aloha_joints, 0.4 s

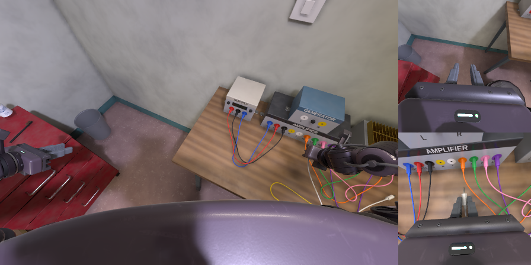R joints 16 106 -64 124 -19 -30 130, 351 -477 884, 43 -25 -87, -50 -87 0, 12. L joints 43 119 -84 119 -4 19 75, 384 455 986, 65 -31 -70, -43 -90 1, 27. Torso joints 780. Base. Camera 121 -3 1476, 53 -3 -85, -6 -100 0
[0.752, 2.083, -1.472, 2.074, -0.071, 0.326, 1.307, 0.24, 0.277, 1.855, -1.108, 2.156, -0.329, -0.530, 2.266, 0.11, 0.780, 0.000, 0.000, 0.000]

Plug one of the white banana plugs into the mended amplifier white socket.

[0.752, 2.085, -1.475, 2.075, -0.069, 0.327, 1.306, 0.24, 0.325, 1.571, -0.976, 1.920, -0.533, -0.562, 2.224, 0.00, 0.780, 0.000, 0.000, 0.000]
